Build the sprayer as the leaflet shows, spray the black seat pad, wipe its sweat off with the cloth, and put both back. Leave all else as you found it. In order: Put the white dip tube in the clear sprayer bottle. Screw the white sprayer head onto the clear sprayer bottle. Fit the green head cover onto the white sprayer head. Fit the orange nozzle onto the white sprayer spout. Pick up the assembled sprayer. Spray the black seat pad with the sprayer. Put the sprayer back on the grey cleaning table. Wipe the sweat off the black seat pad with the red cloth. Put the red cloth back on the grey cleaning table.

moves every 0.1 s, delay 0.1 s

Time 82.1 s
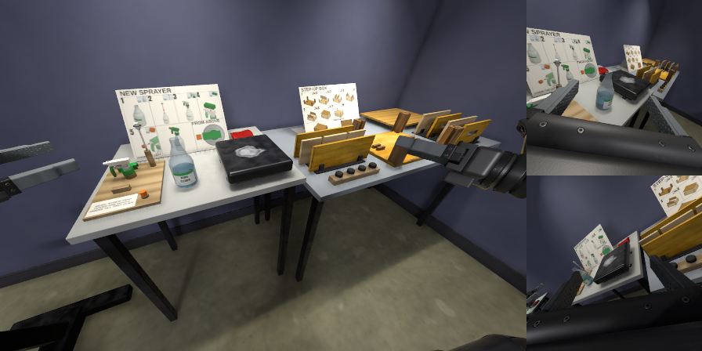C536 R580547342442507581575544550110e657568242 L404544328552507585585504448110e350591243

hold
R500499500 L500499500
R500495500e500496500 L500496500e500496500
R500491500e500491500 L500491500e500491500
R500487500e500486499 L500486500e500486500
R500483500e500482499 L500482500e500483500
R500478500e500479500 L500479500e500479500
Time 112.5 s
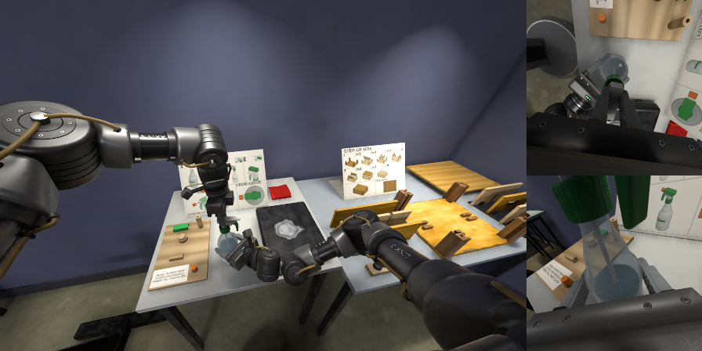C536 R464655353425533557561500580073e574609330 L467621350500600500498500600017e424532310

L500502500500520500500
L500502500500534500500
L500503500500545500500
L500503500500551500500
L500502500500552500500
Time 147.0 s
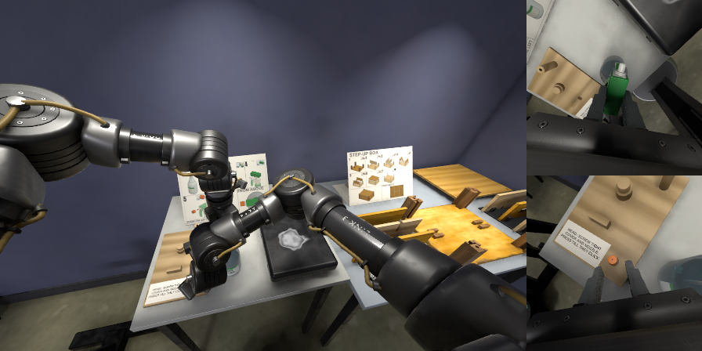C536 R445657320457585531558500582036e521575333 L472621339499600500562500422025e424526309

hold
hold
hold
hold
hold
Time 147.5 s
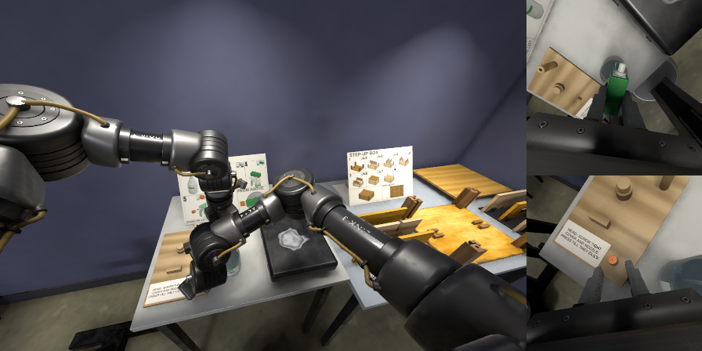C536 R445657320457585531558500582036e521575333 L472621339499600500562500422025e424526309

hold
hold
hold
hold
hold
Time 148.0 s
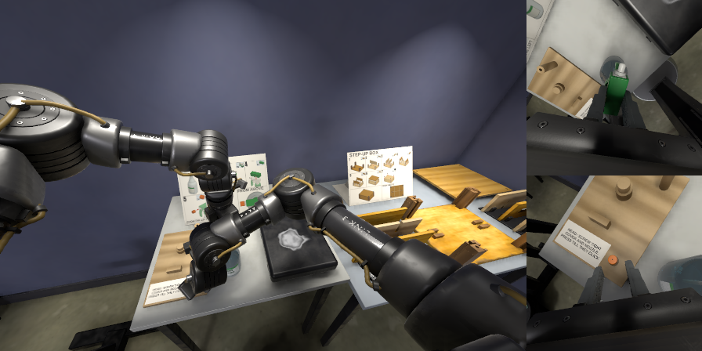C536 R445657320457585531558500582036e521575333 L472621339499600500562500422025e424526309

hold
hold
hold
hold
hold
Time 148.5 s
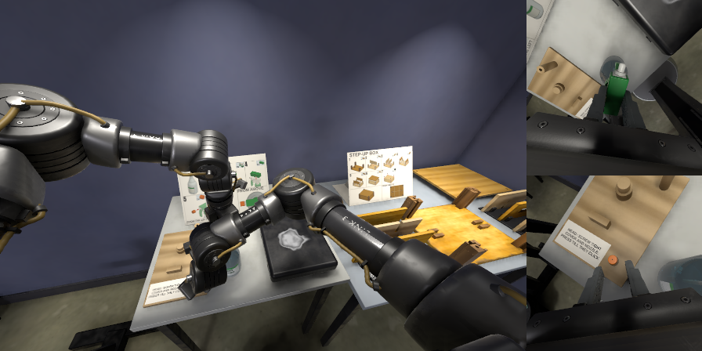C536 R445657320457585531558500582036e521575333 L472621339499600500562500422025e424526309

hold
hold
hold
hold
hold
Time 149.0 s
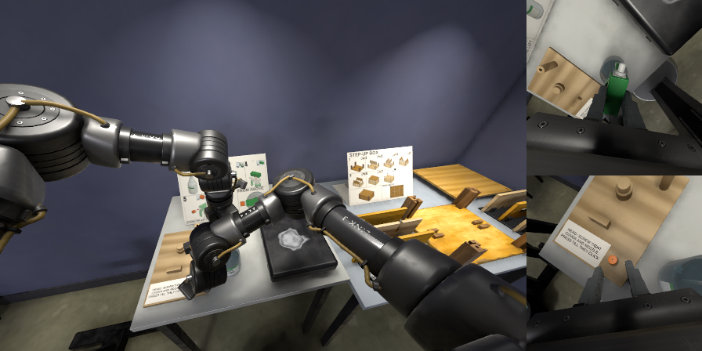C536 R445657320457585531558500582036e521575333 L472621339499600500562500422025e424526309

hold
hold
hold
hold
hold
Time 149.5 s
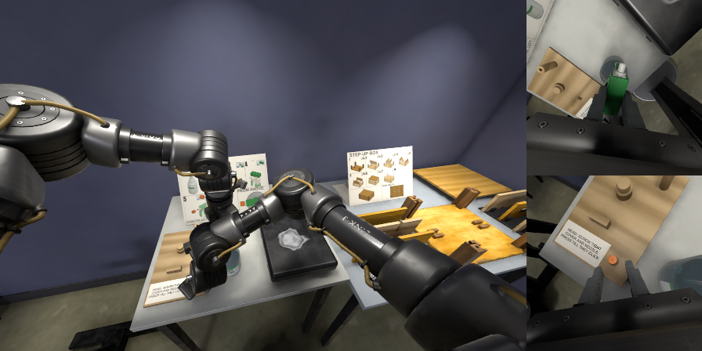C536 R445657320457585531558500582036e521575333 L472621339499600500562500422025e424526309

hold
hold
hold
hold
hold
